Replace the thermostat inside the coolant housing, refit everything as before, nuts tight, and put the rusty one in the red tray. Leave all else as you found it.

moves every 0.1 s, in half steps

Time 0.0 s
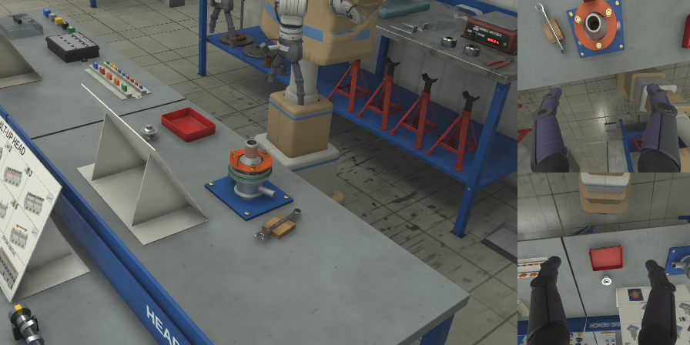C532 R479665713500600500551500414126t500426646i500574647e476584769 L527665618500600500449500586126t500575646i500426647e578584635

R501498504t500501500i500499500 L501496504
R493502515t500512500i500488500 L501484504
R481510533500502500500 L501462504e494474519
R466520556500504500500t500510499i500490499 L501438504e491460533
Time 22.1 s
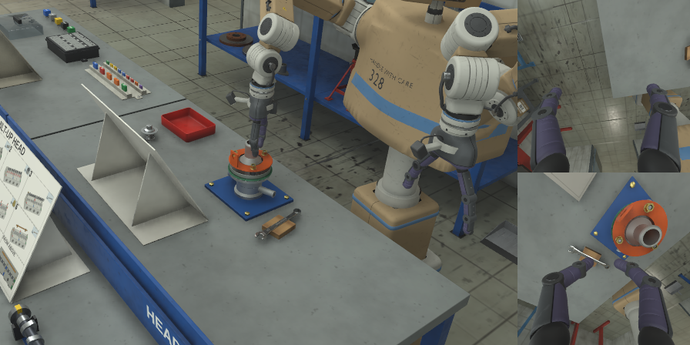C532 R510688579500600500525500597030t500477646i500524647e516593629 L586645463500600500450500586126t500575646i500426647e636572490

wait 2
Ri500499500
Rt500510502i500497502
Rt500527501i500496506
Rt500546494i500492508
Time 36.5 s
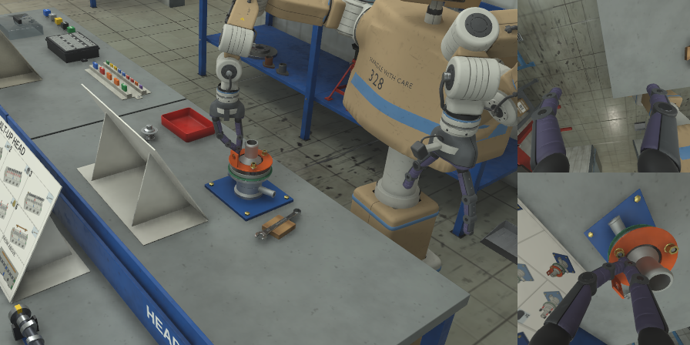C532 R489704603500600499600500501000t500524637i500533657e502612652 L587645462500600500450500586126t500575646i500426647e636572490

R491500535t500509492i500482499
R477500524t500507494i500478498
R472498507t500507494i500475497
R475496491t500508493i500473496
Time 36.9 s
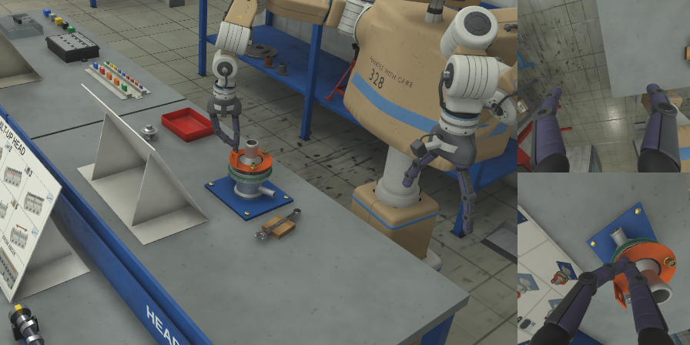C532 R486705608501600500600499501000t500524637i500532657e502612654 L586645463500600500450500586126t500575646i500426647e635572490

R486496479i500482498
R499496473t500511491i500484498
R513496478t500508494i500486498
R523496486t500509494i500488498
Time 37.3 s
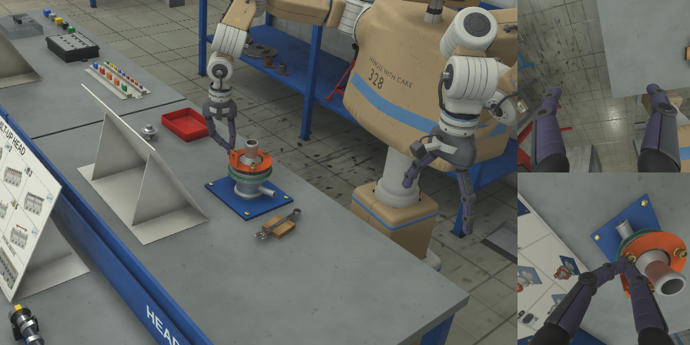C532 R484704603500600500600500501000t500524638i500530657e502612650 L586645463500600500450500586126t500575646i500426647e636572490

R529498500t500509493i500487498
R532498513t500508493i500490499
R521498529t500508492i500489500
R507498536
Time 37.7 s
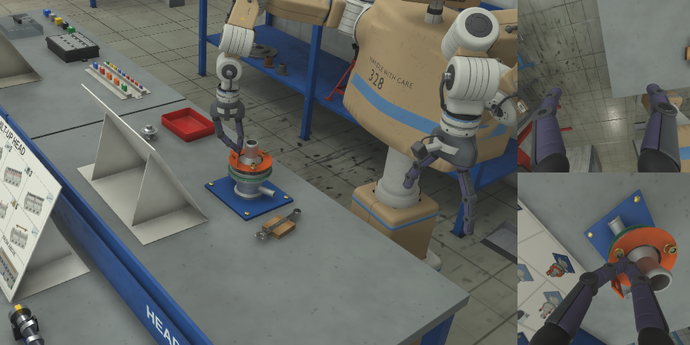C532 R489704603500600499600500501000t500526637i500534657e502612652 L587645462500600500450500586126t500575646i500426647e636572490

R489500534i500484499
R477498522i500478498
R474498505i500475497
R476496489t500506495i500473496
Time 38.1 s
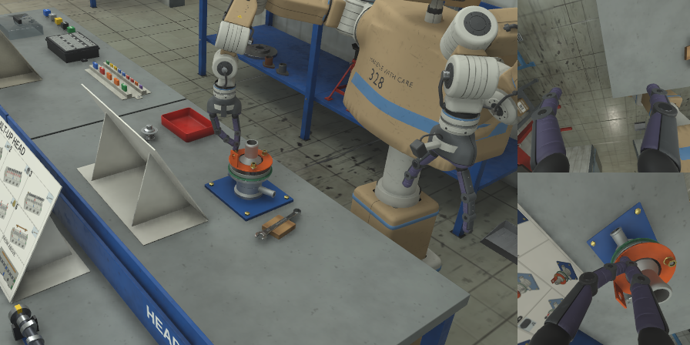C532 R486704608501600500600499501000t500525636i500533657e502612655 L586645463500600500450500586126t500575646i500426647e635572490

R486496479i500479497
R499496473
R513496478t500508493i500483498
R521496486t500507494i500484498
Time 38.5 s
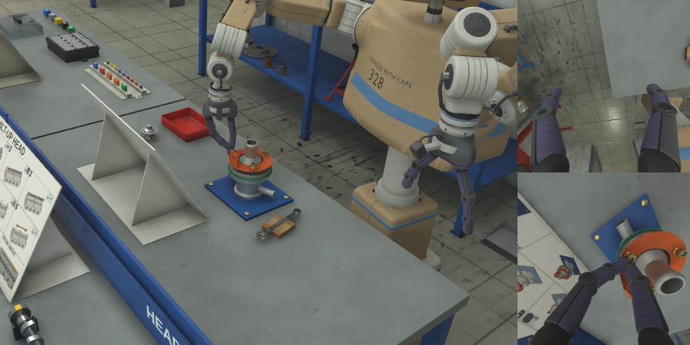C532 R484704603500600500600500501000t500524637i500530656e502612650 L586645463500600500450500586126t500575646i500426647e636572490

R519498496t500507493i500489500
R514498501t500509492
Ri500485499
Ri500485499
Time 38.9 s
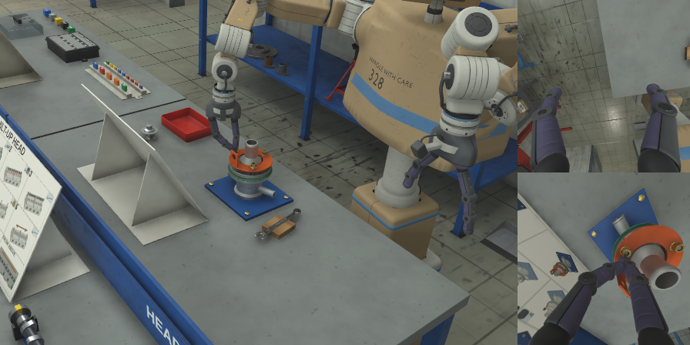C532 R486704601500600499600500501000t500524637i500532657e502612649 L586645463500600500450500586126t500575646i500426647e636572490

Rt500509492i500486499
hold
Rt500511490i500486498
Rt500508494
R505500507i500487498
R512500513t500508494
R521500519t500506494i500488499
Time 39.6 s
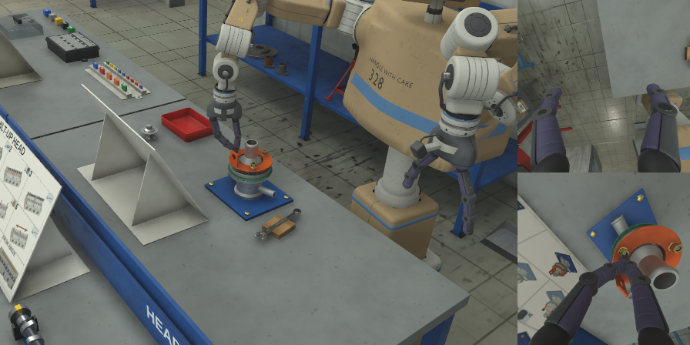C532 R487704602500600499600500501000t500525637i500531656e502612650 L586645462500600500450500586126t500575646i500426647e636572490

R517500528
R507500536t500508493
R491498535i500483499
R476498526i500477497
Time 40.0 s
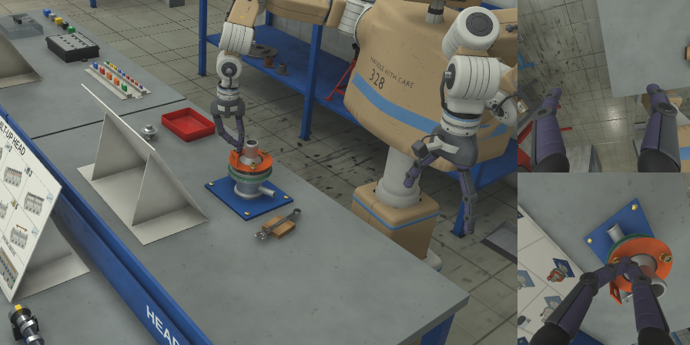C532 R488704607500600499600500501000t500527635i500536657e502612655 L587645463500600500450500586126t500575646i500426647e636572490

R472498509
R473498492t500503497i500471496
R484496478t500505495i500472495
R498496469t500506495i500475496
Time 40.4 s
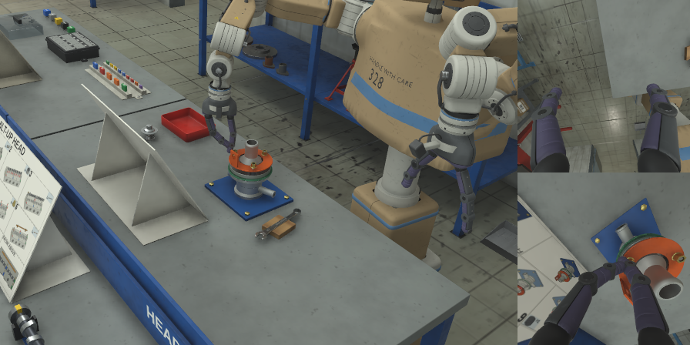C532 R484704605501600500600499501000t500525637i500530656e502613652 L586645463500600500450500586126t500575646i500426647e635572490

R515496478t500508493i500485499
R523496488t500510491i500488499
R528498502t500508493i500489500
R530498514t500509492e500494508
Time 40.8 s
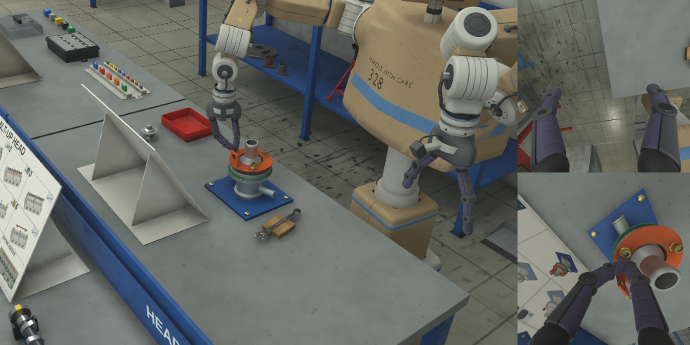C532 R487704602500600499600500501000t500525637i500532657e502613650 L586645463500600500450500586126t500575646i500426647e636572490

R521498529t500507493i500488500
R507498536t500508492i500485499
R489498533t500508493i500480498
R477498524i500477498
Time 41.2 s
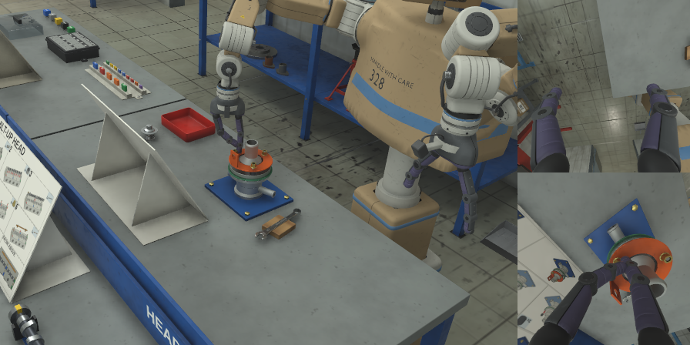C532 R488704607500600500600500501000t500526636i500536657e502612654 L587645463500600500450500586126t500575646i500426647e636572490

R472498507i500474497
R473498492i500471496
R484498478t500506495i500470495
R496496469t500508494i500467493
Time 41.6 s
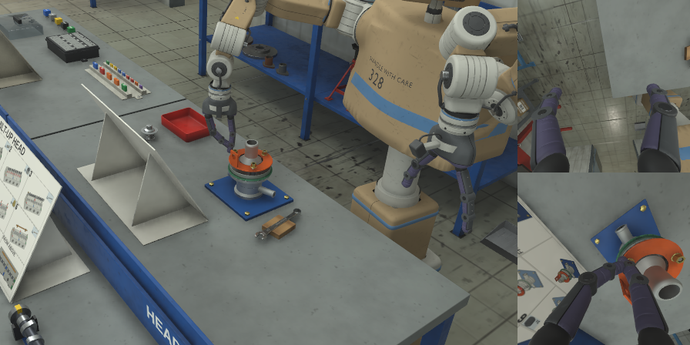C532 R483704605501600500600499502000t500524638i500530657e502612652 L586645463500600500450500586126t500575646i500426647e635572490

R513496476t500507494i500483498
R523496486i500487499
R528496502t500509491i500489500
R530498514t500508493i500486499
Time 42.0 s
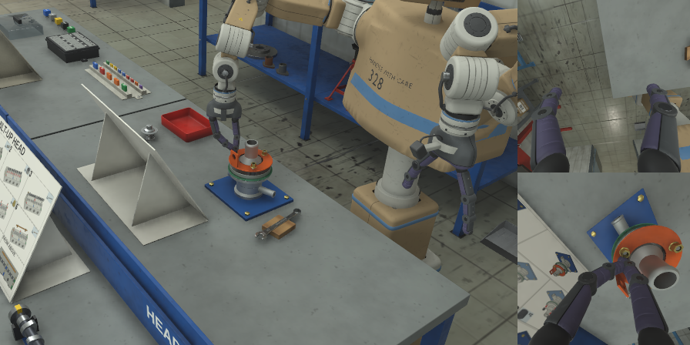C532 R487704602500600499600500501000t500524637i500531657e502612650 L586645462500600500450500586126t500575646i500426647e636572490

R519498528i500486499
R507500536t500509492i500483498
R489500534t500511490i500480497
R477498524t500508493i500476497
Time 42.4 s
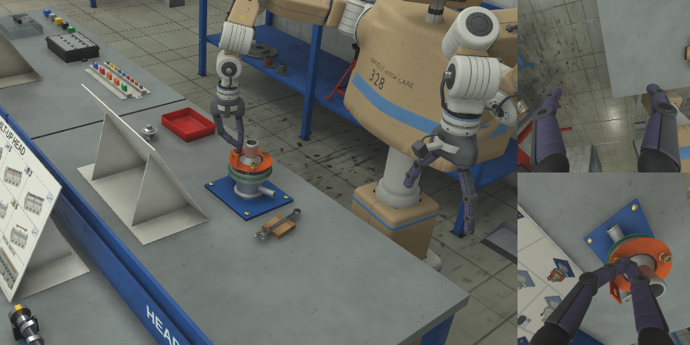C532 R488704607500600499600500501000t500527635i500535657e502612655 L587645463500600500450500586126t500575646i500426647e636572490

R472498509i500472496
R473496492i500470495
R484496478t500507495i500467493
R498496469t500506495i500470494
